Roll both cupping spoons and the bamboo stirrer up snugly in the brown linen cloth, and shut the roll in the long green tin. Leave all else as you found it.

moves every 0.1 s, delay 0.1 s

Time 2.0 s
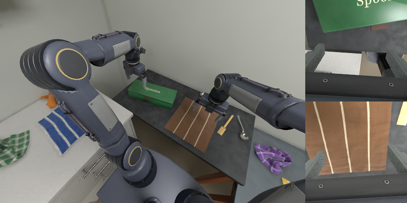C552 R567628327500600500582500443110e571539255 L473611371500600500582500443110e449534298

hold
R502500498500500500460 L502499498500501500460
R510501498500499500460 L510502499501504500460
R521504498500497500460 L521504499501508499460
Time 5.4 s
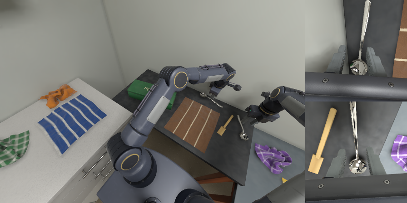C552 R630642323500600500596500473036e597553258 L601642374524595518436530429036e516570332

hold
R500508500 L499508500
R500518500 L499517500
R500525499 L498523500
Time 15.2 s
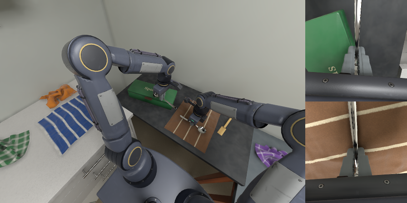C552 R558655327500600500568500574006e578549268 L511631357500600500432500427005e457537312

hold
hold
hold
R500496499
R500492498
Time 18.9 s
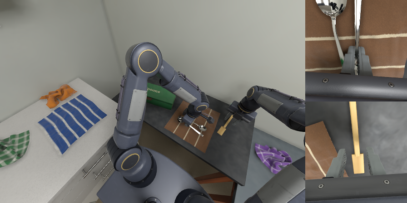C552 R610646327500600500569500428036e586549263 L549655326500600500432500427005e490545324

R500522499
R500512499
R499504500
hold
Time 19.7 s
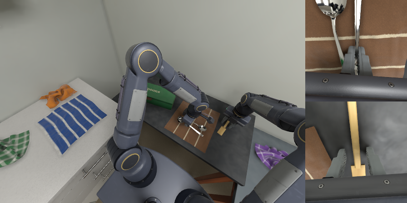C552 R610656327500600500569500428036e588552266 L549655326500600500432500427006e490545324

hold
hold
hold
hold
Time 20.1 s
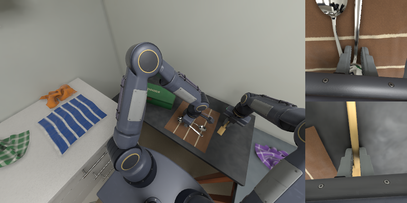C552 R610656327500600500569500428011e588552266 L549655326500600500432500427017e490545324

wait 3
R500494499 L500493499
R499487499 L499487500500500500515
R495477499501497500500 L493478502500499500500
R490473500500491500500 L485472506
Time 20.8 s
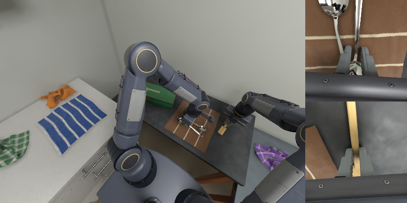C552 R610654327500600500569500428011e587551265 L549653326500600500432500427017e488545323

R480477499500481500500 L471475513500497500500
R470486499500473500500 L457482521500496500500
R464492499500467500500 L447488526500495500500
R461495499500463500500 L443491528500495500500
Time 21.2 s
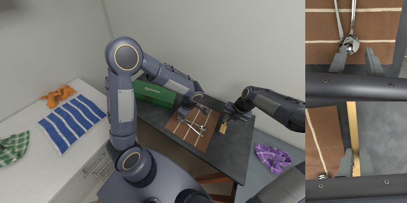C552 R602644327500600500585500448011e585547261 L538643332500600500435500424032e474540319

R461497499500463500500 L446492527500495500500
R461498499500464500500 L451493524500495500500
R461497499500463500500 L462495518
R462496499500463500500 L478496510500499501500
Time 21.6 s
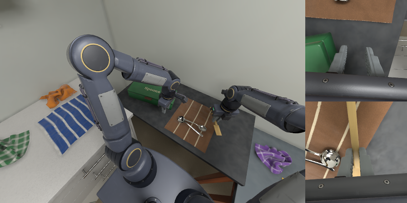C552 R585643327500600500600500502011e583545259 L514639344501600500441500419032e458536311

R461497498500462501500 L489498505500499501500
R462497498500463501500
R462498498500464500500
R464500499500466500500
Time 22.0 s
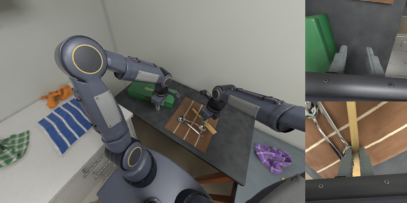C552 R568642326500600500583500555011e581544259 L508639347500600500442500418032e455536309

R471507499500473500500
R480515498500481500500
R489519499501490501500
R497519499501497501500
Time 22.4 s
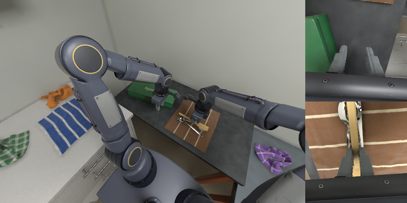C552 R556645326500600500554500584011e579546263 L508639347500600500442500418032e455536309

R501513499
R501506499
R500502499
hold
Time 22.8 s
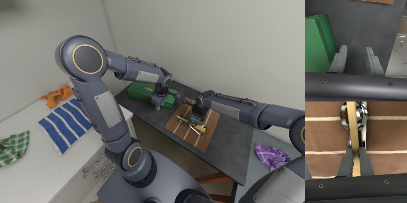C552 R555651326499600500551500586011e579548266 L508639347500600500442500418032e455536309

hold
hold
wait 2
L501499498
hold
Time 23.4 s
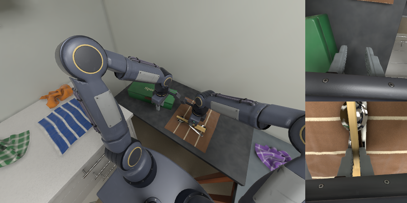C552 R555651326500600500551500586011e579548266 L508639347500600500442500418032e455536309

hold
hold
R500499499
hold
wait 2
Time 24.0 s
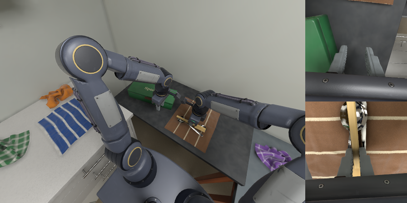C552 R555651326500600500551500586011e579548266 L508639346500600500442500418032e455536309

hold
R500500499500500500510
hold
hold
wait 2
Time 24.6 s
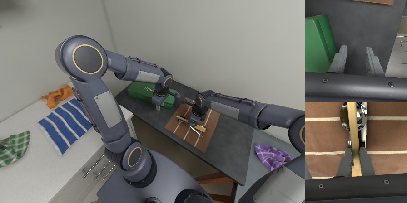C552 R555651326500600500551500586020e579548266 L508639346500600500442500418032e455536309

hold
R500498499
R500494498
R500488497500500500511 L501500497
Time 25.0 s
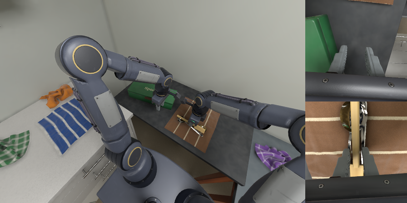C552 R555651326500600500551500586021e579548266 L508639346500600500442500418032e455536309

R501480492 L505501490
R501477485500501500500 L511503480
R503484469500502500500 L520506466
R504494454500503500500 L527508456
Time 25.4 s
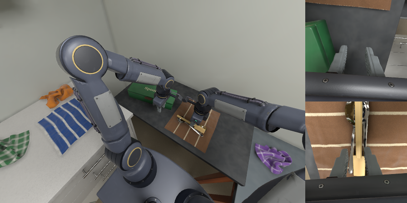C552 R555644323500600500552500585032e579544260 L511639342500600500442500418032e456536309

R506502447500504500500 L529509452
R506506447500504500500 L527509454
R504506458 L521507464
R502504473499501500500 L514504476
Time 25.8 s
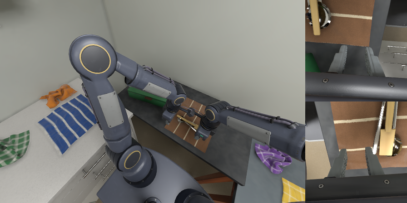C552 R557643305500600501556500583032e581537244 L521643326500600500442500418032e463536311

R501501488499501500500 L507502489
R500500496
hold
L499499499
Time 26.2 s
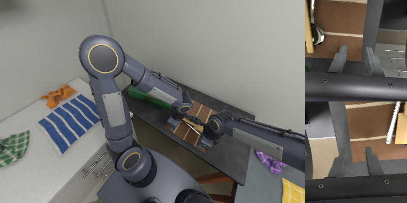C552 R558645295500600500558500582032e581536239 L527645318500600500442500418032e467536312

hold
hold
R500503499 L499504499
R500509499 L500510499
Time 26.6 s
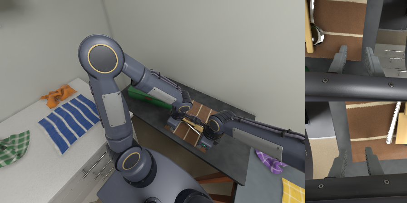C552 R558645295500600500558500582032e581536239 L527645317500600500442500418032e467536312

R500516499 L500515499
R500520499 L500519498
R500518499 L500518498
R500516498 L501516498
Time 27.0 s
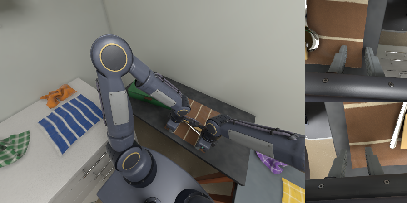C552 R558652295500600500558501582032e581538244 L527652317500600500442500418032e471537315

R500511498 L500511499
R500506499 L499506499
R500502500 L500502499
hold
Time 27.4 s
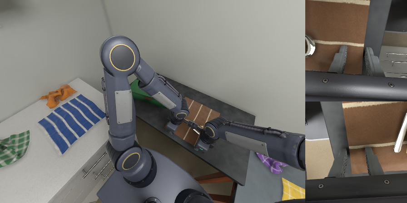C552 R559656295500600500558500582032e581539248 L527656317500600500442500418032e475539317

L499501499500499500500
R499502499500500500492 L499501499500499500492
R500501500 L500501500
R501501502500499500484 L501501501500500501484
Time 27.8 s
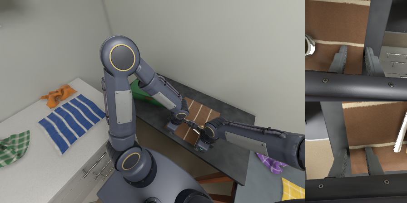C552 R559656295500600500558500582032e581539248 L527656317501600500443501418032e475539317

R502501503 L502501503
R502501502499500500492 L501501502499500500491
R502502502500500500492 L501502503499500500492
R502502502500500500500 L502502503
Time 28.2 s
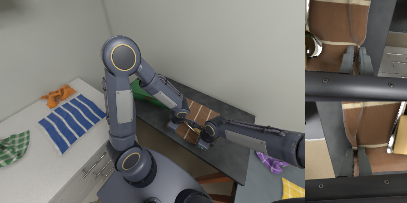C552 R560656297500600500557500582007e582539249 L528656318501600500443500418007e475539318

R503502503 L502501503
R503501502 L501502503
R502501501
L500501501
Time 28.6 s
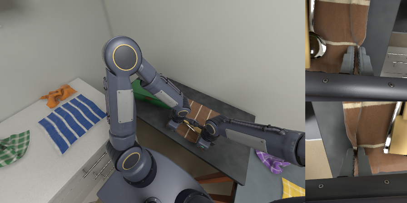C552 R561656298500600500557500582006e582540249 L529656320500600500443500418007e476540319

hold
hold
R500501500500500500495
R500499500 L500499500
R501495500 L500495501
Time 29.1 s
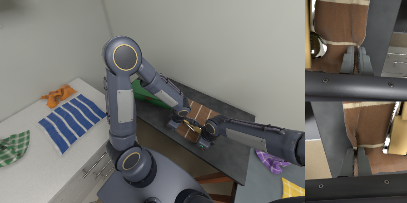C552 R561656298500600500557500582006e582540249 L529656320500600500443500418007e476540319

R502487502 L501488503
R503480505 L502481505500500500495
R507477509499499501500 L506477509
R511477514497499502500 L510476514499500501500
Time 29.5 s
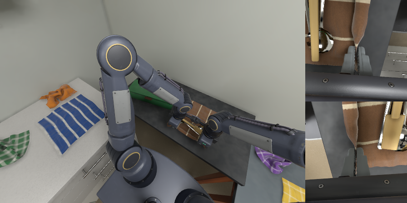C552 R562650300500600500557500582002e583539246 L530650322500600500443500418005e473539317

R513482518496500502500 L513481518497500503500
R514487521496500503500 L514487521496500503500
R516493522495500504500 L515493522495500504500
R517498523494500504500 L516498523494500504500
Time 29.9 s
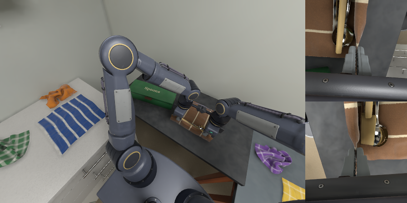C552 R568643308496600494556507582002e585540247 L536643331496600495443494418002e473540319

R516505522493500505500 L516505522493500505500
R515509521493500505500 L515509521493500505500
R513514518493500505500 L513514518493500506500
R510517514493500505500 L510516515493499505500
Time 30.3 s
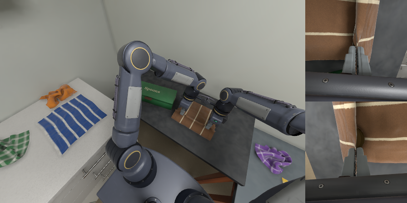C552 R575645318488598483555520581002e590548258 L542645340489598484444480420002e483547328

R507515510494500504500 L507515510494500504500
R504510505496500503500 L504511505496500503500
R501505501
hold
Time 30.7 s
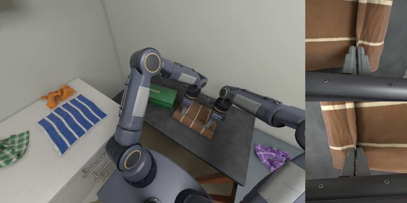C552 R577651322483595475554530579002e593557267 L545651344483596476446470421002e491555335

L499499499
hold
hold
hold
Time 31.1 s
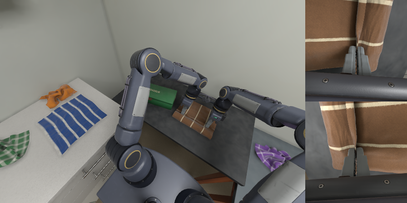C552 R577651322483596476554530579002e593557268 L545651344483596476446471421002e491555335

R500499499500500500523 L500500499500500500523
hold
L499499499
L499499499
hold
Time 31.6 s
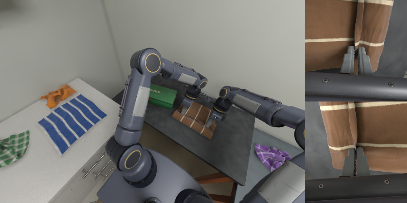C552 R577651322483595476554530579002e593557268 L545651344483596476446471421014e491555335

hold
hold
hold
R500497500 L500496500
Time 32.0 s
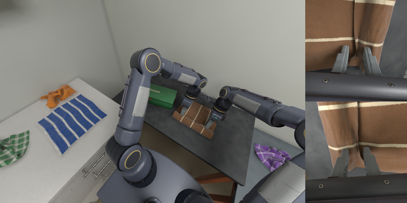C552 R577651322483595476554530579025e593557268 L545651344483596476446471421025e491555335

R501491501 L501491501
R504485506501500499507 L505485506501500499507
R509480513502500498500 L510480513502500498500
R517483524505500496500 L517483524505500496500
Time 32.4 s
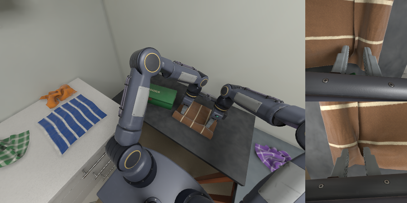C552 R578649323483596476554530579025e592556267 L545649345483596476446471421025e491555335

R525491535509500494500 L524491535509500494500
R529499541511500492500 L529498541511500492500
R531503543512500491500 L531503543512500492500
R527504538511500492500 L527504538511500492500
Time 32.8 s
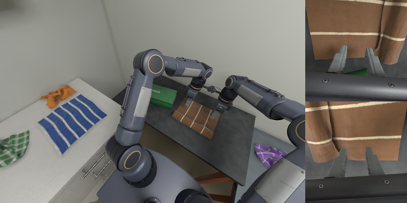C552 R586643335490598485556518581032e591559271 L554643357490598485444482419032e494557335

R519503526508500495500 L519503526508500494500
R510501514505500497500 L510501515505500497500
R504500506
L500500500501500499500
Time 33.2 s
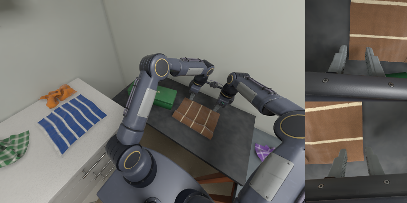C552 R596645349499600498556502583032e591563275 L564645372499600499443499418032e499561337

hold
hold
R499502499 L500502499
R499509499 L500509499
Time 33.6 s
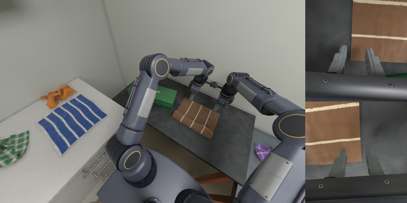C552 R597645351500600499557501582032e591564276 L564645373500600500443500418032e498561337

R500516498 L500516499
R500520499 L500520499
R500519499 L499519499
R500517499 L499517499
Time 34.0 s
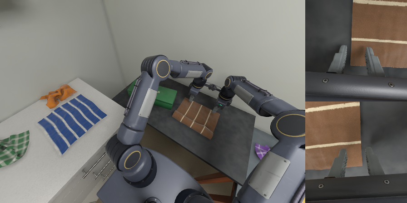C552 R597650350500600499557501583032e591566277 L565650373500600500443500418032e500563338

R500513498 L499513499
R500507499 L500507499
L500505499
hold
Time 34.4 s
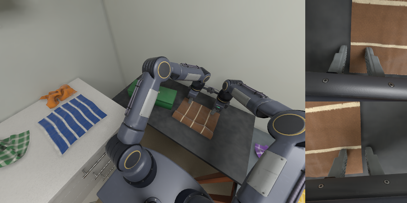C552 R597656351500600500557500582032e592568278 L565656373500600500443501418032e501565340

R499504498500500500492 L499504498500500500492
R498503496 L498503496
R497503495500500500484 L497502495500500500484
R497502494 L496502494
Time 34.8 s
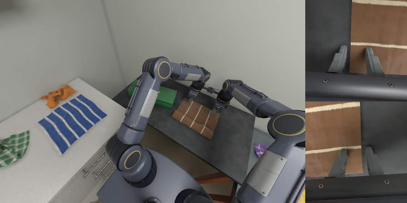C552 R597656351500600500557501582032e592567278 L565656373500600500443500418032e501565340

R497502495501500499492 L497502496501500500491
R497502495500500499492 L496502495501500500492
R497502496500500500500 L497502496
R497502496500500500495 L497502496500500500495
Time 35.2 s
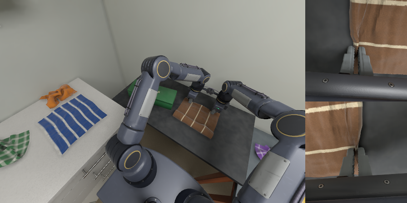C552 R596656349500600500557500582006e592566277 L564656371500600501443501418007e500564339

R498502496
R499502497
L499502498
hold
hold
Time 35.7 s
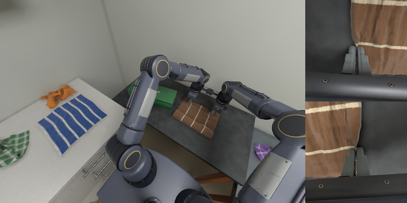C552 R595656348500600500557500582002e592565276 L563656370500600501443501418002e499563338

hold
R499499497 L498499497
R498495495 L497495495
R494485491 L494484491
R490474486 L490473487499500500500
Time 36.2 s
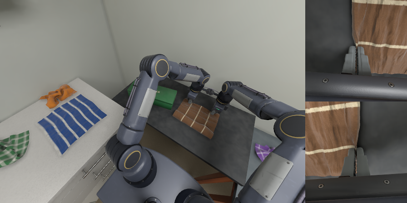C552 R595655347500600500557500582002e592564275 L562655369500600501443501418002e498562338

R487466481 L487466481
R485463478 L485463478
R482464474 L482464474500500501500
R480468471499500501500 L480469471
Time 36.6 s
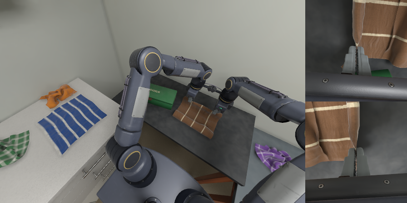C552 R590642340500600500557500582002e590554267 L557642362500600500443500418002e491553332

R477475467 L477476467
R476482465 L475482465
R474489462 L474489462
R474497463 L474497463
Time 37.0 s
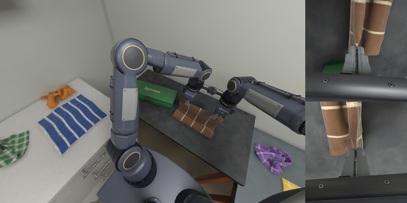C552 R580631326499600500557500582002e587544253 L548631348500600500443500418002e480543323

R474506464 L474506464
R475514465 L475514465
R479522469 L479522469
R482530473 L482530473
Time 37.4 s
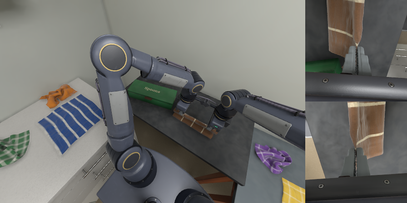C552 R568634309500600500557501582002e584538243 L536635331500600500443500418002e471538315

R486535480 L486535480
R490537485 L490537485
R494530491 L494529492
R496520495 L497520495
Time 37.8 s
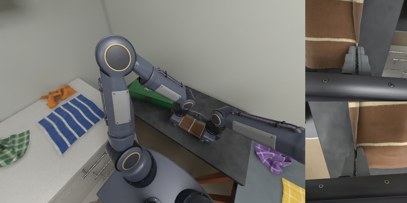C552 R563650301499600499557501582002e583539245 L531650323499600500443499418002e473538316

R498509497 L498509497
hold
hold
hold
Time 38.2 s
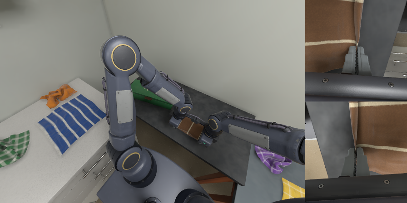C552 R563653300499600499557501582002e583540248 L530653322500600500443499418002e475539318

L500500500
hold
hold
R501500500
hold
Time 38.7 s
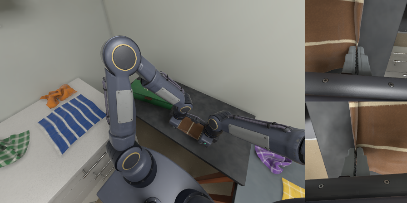C552 R563653300499600499557501582002e583540248 L530653323500600500443499418002e475539318

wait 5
R499499499500500500523 L499499499500500500523
hold
hold
hold
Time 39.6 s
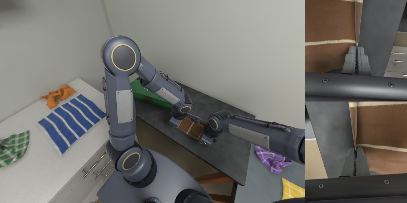C552 R563653300499600499557501582004e583540248 L530653322500600500443499418002e475539318

R500500499
hold
hold
L500494499
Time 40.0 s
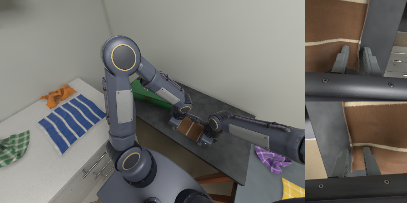C552 R563653300499600499557501582025e583540248 L530653323499600500443499418025e475539318

R500499499 L500487500500500500540
R500494499 L497479502500496500540
R499488499501500500475 L493473506500491500540
R494481503502500500500 L486473513500482500540
